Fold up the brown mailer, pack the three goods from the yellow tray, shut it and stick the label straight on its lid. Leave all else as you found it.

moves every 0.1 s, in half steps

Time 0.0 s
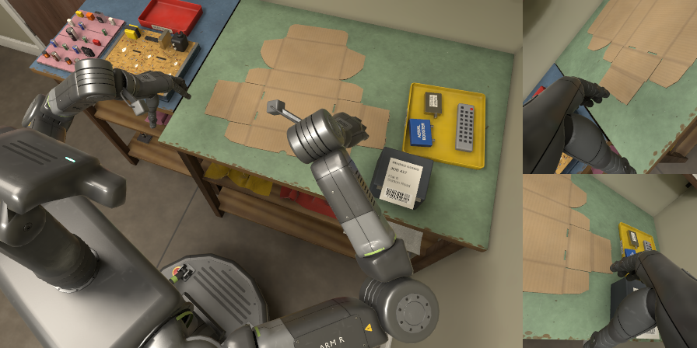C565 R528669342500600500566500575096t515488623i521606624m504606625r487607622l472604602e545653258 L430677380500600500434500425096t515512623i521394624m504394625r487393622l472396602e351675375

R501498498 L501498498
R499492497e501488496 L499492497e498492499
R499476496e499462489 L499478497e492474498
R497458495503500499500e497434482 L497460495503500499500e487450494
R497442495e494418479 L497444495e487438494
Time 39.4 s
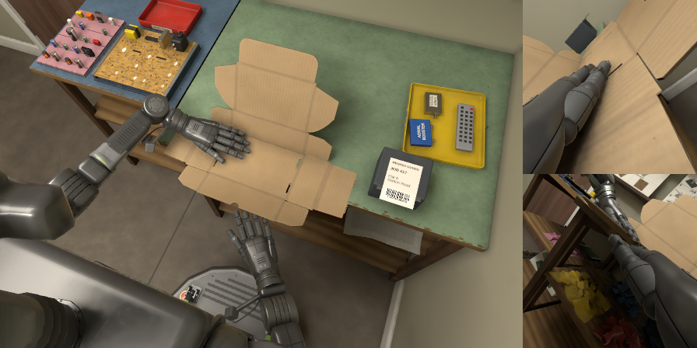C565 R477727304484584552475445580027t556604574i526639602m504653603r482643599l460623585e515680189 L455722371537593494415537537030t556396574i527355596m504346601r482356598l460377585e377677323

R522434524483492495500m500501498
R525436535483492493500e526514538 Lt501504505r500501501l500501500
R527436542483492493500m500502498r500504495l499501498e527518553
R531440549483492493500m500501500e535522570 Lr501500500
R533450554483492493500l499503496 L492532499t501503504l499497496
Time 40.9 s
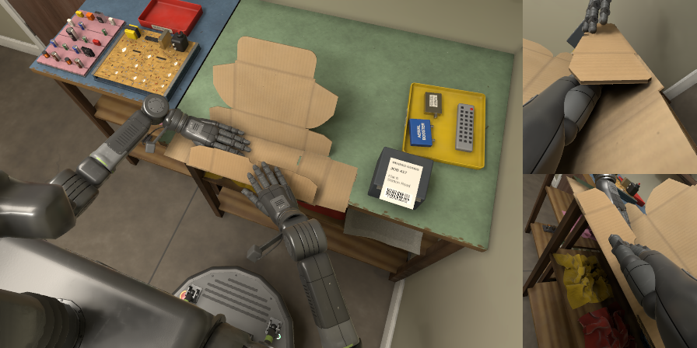C565 R491709322490597523459475588028t556604574i527640601m505654602r482650592l460623585e530685220 L455722371538592494414537536030t555396575i526356596m504347602r483356599l461379588e377677323

Rr496496504 Lr499499497
Rr496496504 Lm503509509r499498497
Rr496496504 Li502512511r499498496
Ri500503496r496497503 Lr499499496
R503506503r496498503
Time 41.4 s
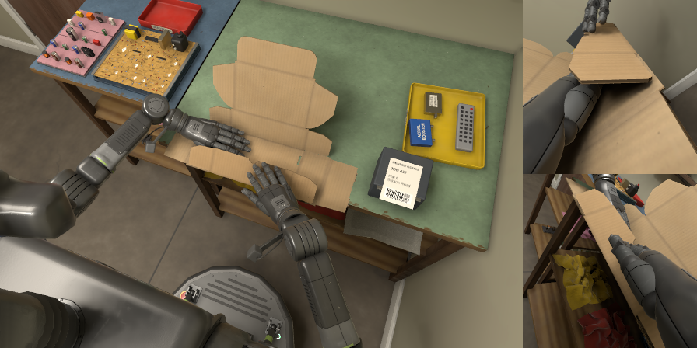C565 R491709323490597523459475588028t556604574i527640601m505654602r482648593l460623585e530685220 L455722371538592494414537536030t556396575i527356596m504347601r483355598l461379588e377677323

Rr496496505 Lm504510511r499499497
Rr496496504 Li502512512r500500501
Rr496495506 Lm504510510r501502504
Rr496495506 Lr501501502
Ri500499500 Lt501502503i501513512
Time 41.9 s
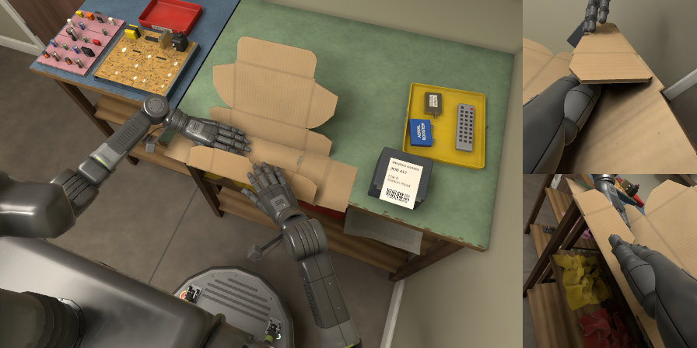C565 R491709323490597523459474587028t556604574i526641601m505654602r482647595l460623585e530685220 L455722371538592494414537535030t556396575i527356596m504346602r483356598l461379588e377677323

Ri500503496 Lr500499499
Li501513513m503510510
Lt501503503
Rr497495505 Lt502503503
R499504491499504502500 Lt501502503
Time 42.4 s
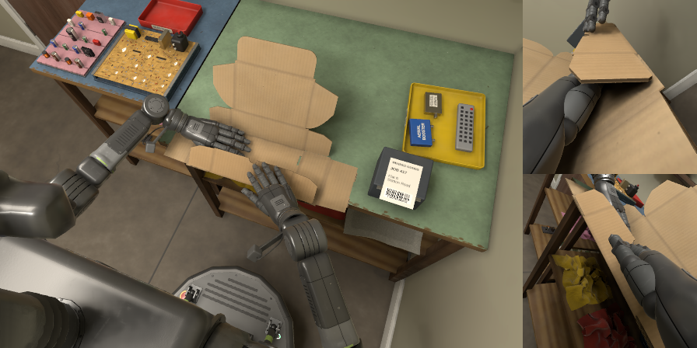C565 R491709323490597524459474587028t556604574i526641601m505654602r482647595l460623585e530685220 L455722371538592494414537535030t556397575i527356596m504347602r483355597l461379588e377677323

R486496472507506504500i500499500r497494506
R475496454512506508500i501503496r498494506
R470502449514506509500 Lt500503503
R471518451514506509500r500497503 Lt502503503i501514513
R471530457515508507500r500498502 Lt501502503
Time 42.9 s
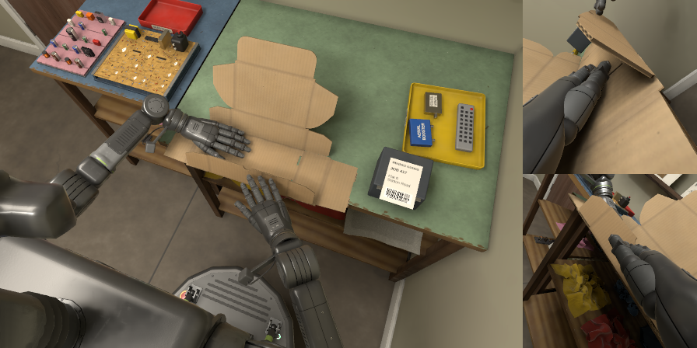C565 R485708314486593534464463586028t556604574i527641601m505654602r480640602l460623585e525683204 L455722371538592494414537535030t556397575i527356596m504347602r483355597l460379588e377677323

R474540462515508507500i500499500r501499501 Lm503510511
R476544469515506507500i500503496r501503497
R482538478511504506500r502505495
Lt502503503m503509509
R498506499502502501500 Lt502503502
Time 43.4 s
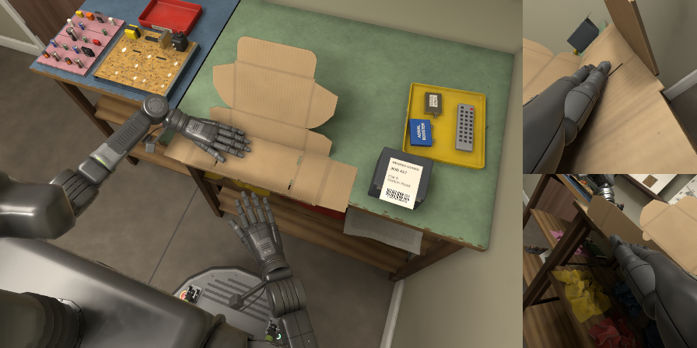C565 R480716307484588544469453583028t556604574i526640601m505654602r482643599l460623585e519680193 L455722371538592494414537535030t556396575i527356597m504346602r483355597l460379588e377677323

Lt502502502i501514513
Ri500499500 Lt501502502
R507498498498500499500i500503496
R540492479492498498500
R580484458487494496500 Lt500501502i501515513l500500499
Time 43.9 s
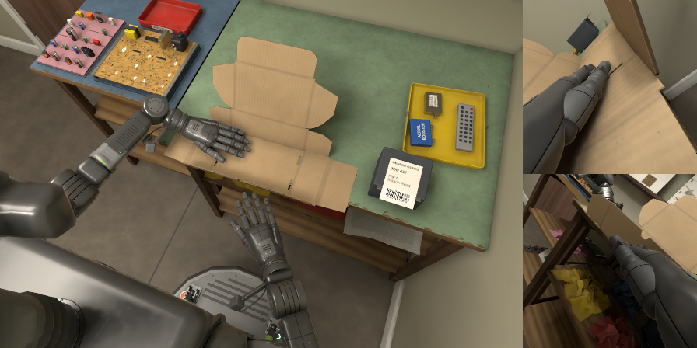C565 R481716306484589544470453583028t556604574i526640602m505654602r482644598l460623585e521679191 L455722371538592494414537536031t556397574i527356596m504346602r483355597l460379587e377677323

R609480448483492493500 Lt501501502
R607478452483494493500i500499500e622398484 Lt500501502l500500499
R572484470487496496500i501503497e576426491 Lm503509509l499497496
R531492489e533466496 Li501516514
hold
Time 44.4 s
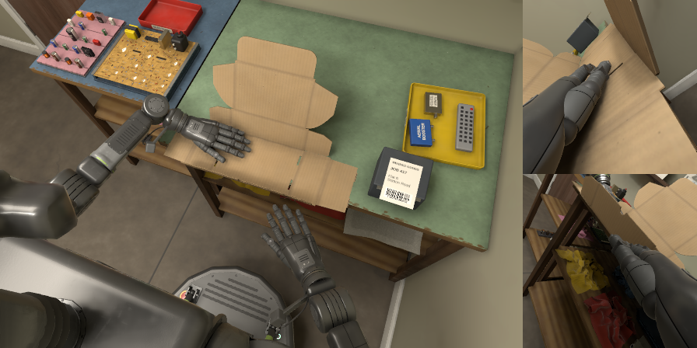C565 R502712296486593533464464586028t556604574i526640601m505654602r482644598l460623585e543661188 L455722371538592494414537536030t556396575i527356596m504346602r483355597l461380589e377677323

Ri500500499 Lt499501502m503510509
Ri500500499 Li501516515
R501500503i500500499
Ri500503496 Lt498501502
Re478512489 Lt500501501m503510510
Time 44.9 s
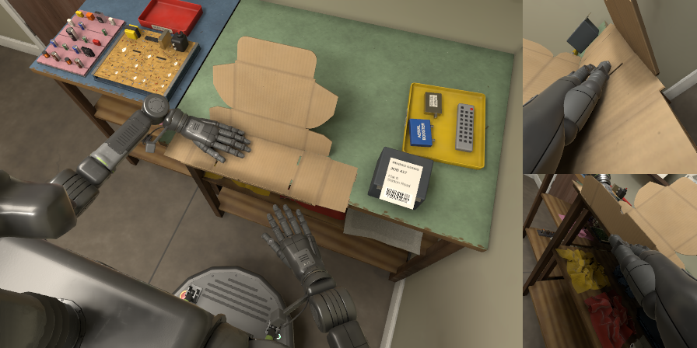C565 R502712296486594532464465586028t556604574i526640602m505654602r482644598l460623585e544661188 L455722371538592494414537536030t556397575i527356596m504347602r483355597l460379588e377677323

Re454528481
Re434538477 Lt502501501
Re427540479
Re419542483 Lt500501501
Re409544488 Lt497500502l500498497
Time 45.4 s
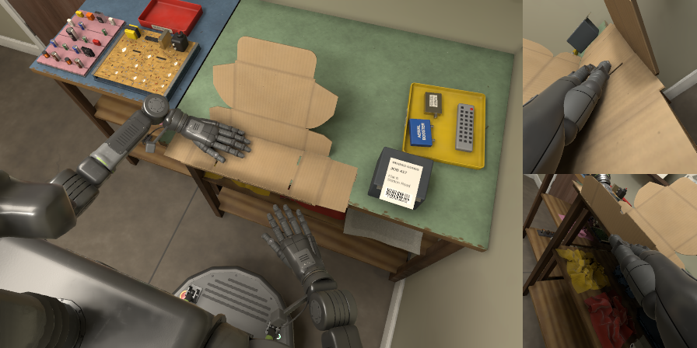C565 R502712296486594532464465586028t556604574i526640601m505654602r482644598l460623585e529669184 L455722371538592494414537536030t556396574i527356596m504347602r483355597l460379588e377677323

Re404544493
Re397542501 Lt499500501
Re393542508 Lt497500501m503511511
Re390540518
Re387536527
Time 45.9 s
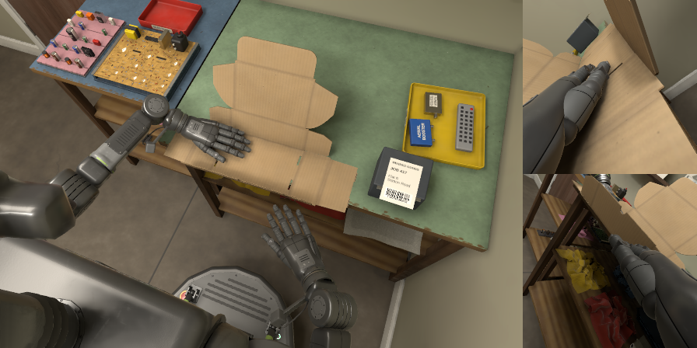C565 R502712295486594533464465586028t556604574i526640601m505654602r482644598l460623585e505679185 L455722371538592494414537536030t554396574i527356596m504347602r483355597l461379588e377677323

Re388532536 Lt499500501i502517515m504510511
Re394526542
hold
Lt499500501m503511511
Lt498500501m503512511
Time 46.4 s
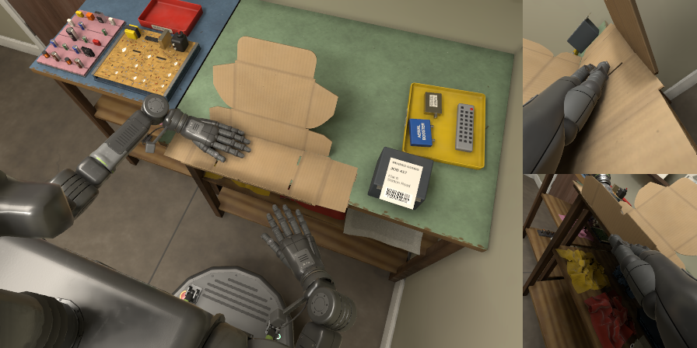C565 R502712296486594532464465586028t556604574i526640601m505654602r482644598l460623585e487684192 L455722371538592495414538536030t554396575i527356596m505346602r483355597l461379588e377677323

Li501517516
Lm503510510
R503498503 Lt498500501m503510510
R535492501495498496500e551500497 Li502517515
R577484501489496494500e601502505 Li502518515
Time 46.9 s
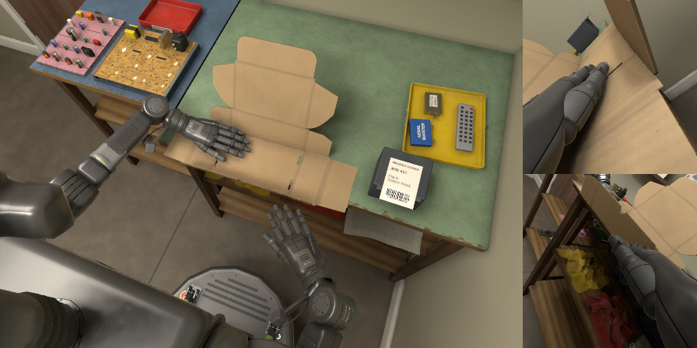C565 R503712295487594532464466587028t556604574i526640601m505654602r482644598l460623585e490684192 L455722371538592495414538536030t552396575i527356596m504346602r483355597l461379588e377677323

R593484519489486494500e631510531 Lt499500500
R580492544494474498500e627514563
R561498559498468499500e610512577
R553500559498470499500e591504577
R548502555498474499500r499501499 Lt501500500i501518516
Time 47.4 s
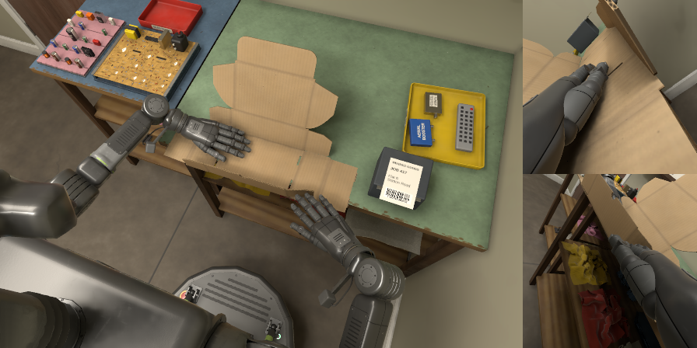C565 R521710304484596524447471580028t556604574i526640601m505654602r484644598l460623585e518686205 L455722371538592495414538536029t552396574i527356596m505346602r483355597l461379588e377677322

R544502554500474500500r498501499 Lm503511510
R531504567503464497500 Lt500500501
R516506583508450494500 Lt499500500
R500506588509452490500
R493506582511462491500m498500500 Lm503511511
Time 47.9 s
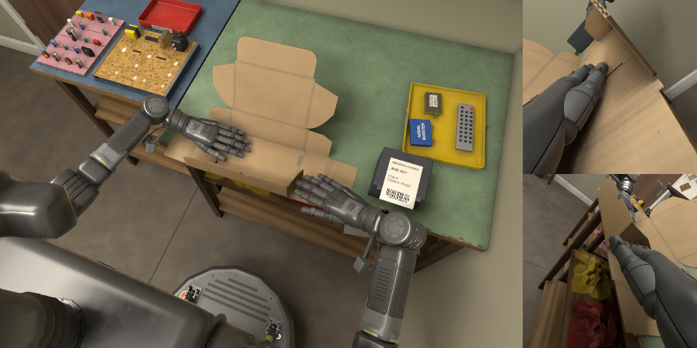C565 R527711320480595522423470557028t556604574i526640601m505653602r482645597l460623585e533684227 L455722371538592495414537536029t552395574i527356596m505347602r483355597l461379588e377677322

R487504575511472491500r501500500
R485504573511474493500
R473504565513476492500 Lt501500500i501518517m502511511
R462506553516478490500m500501499
R452506546515484492500i501503496 Li501519517
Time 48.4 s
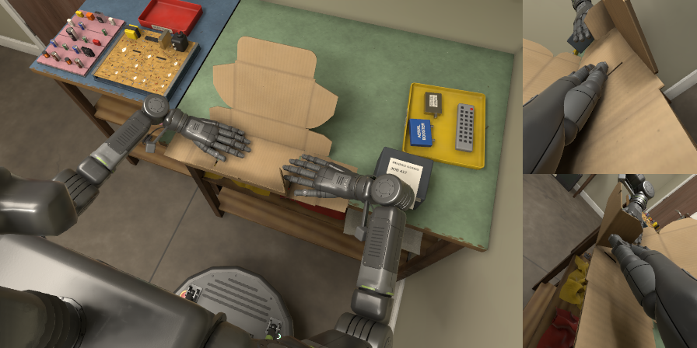C565 R523712334480594527412471538028t556604574i526640601m503653602r483645597l460623585e534683245 L455722371538592495415538536029t552395574i527356596m505346601r483355597l461379588e377677322

R453504544510492495500i501503495m501500500 Lt499500501
R452504546505496497500i501504494
R455504544505498497500i501504494e470506535
R454506532i501503495
R457506516i500499500 Li501518515
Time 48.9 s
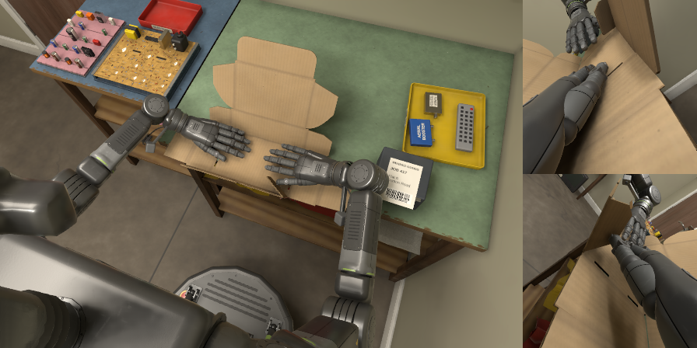C565 R512713345482593532409472530029t556604574i527642599m504653602r483645597l460623585e528684252 L455722371538592494415538536029t551395575i527356597m505347602r483355597l461379588e377677322

R470504503
Ri500499500 Li501518516
Ri500504494 Li501519516m502511511
R500500500
hold
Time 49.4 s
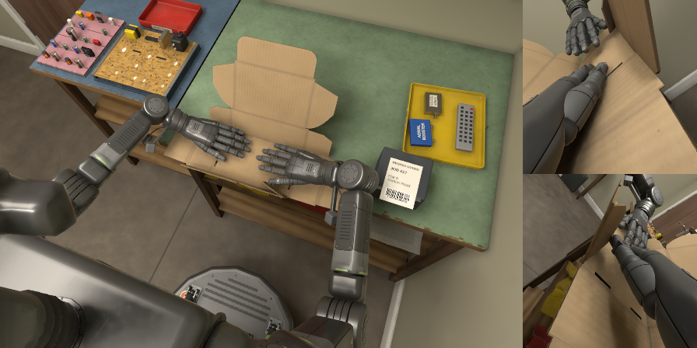C565 R507714346482593533409472530028t556604574i526640601m504653602r483645597l460623585e526685252 L455722371538592494415538536029t551395575i527356596m505347602r483355597l461379587e377677322

Lt500500499l500500499
hold
Ri500499500
Ri501503496 Lt502500500i501519517l499497496
Lt502500501
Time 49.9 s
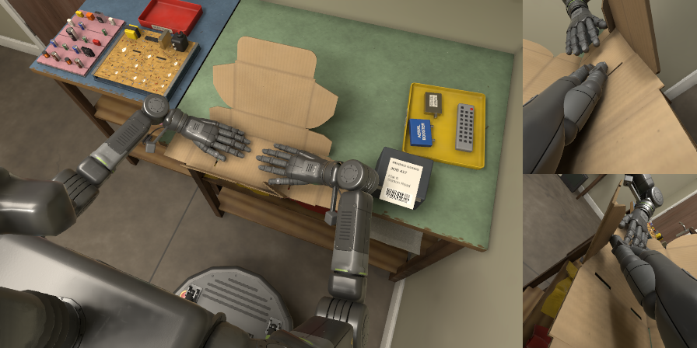C565 R507714346482593533409472530027t555604574i526639602m504653602r483645597l460623585e526685252 L455722371538592495415538536029t551395574i527356596m505347602r483355597l461381590e377677322

Lt503501501
R502500501 Lt503501500
R520496490497500501500i500499500
R544492474i500503496 Lt503501500
R565490462495502503500 Lm501511511
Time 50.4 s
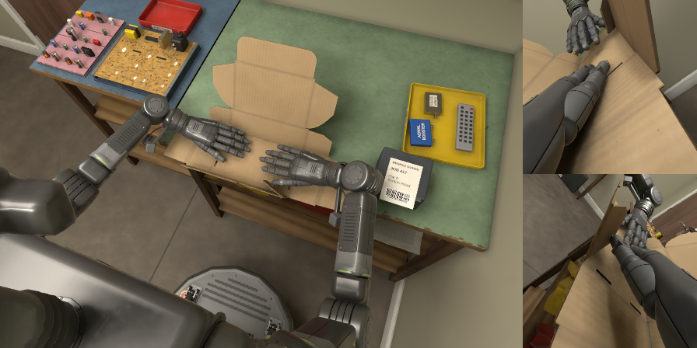C565 R511713344482593532409472530027t555604574i526639603m504653602r483645597l460623585e528684251 L455722371538592494415538536029t555396574i527356596m505347602r483355597l461379588e377677322

R568488457495504503500t500499500
R560484443490514505500 Lt502501501i500520517
R549480425485524508500
R540478412480534510500t501500500 Lt503502501
R537474411479536512500t499501500i500499500e504504409 Lt499500501
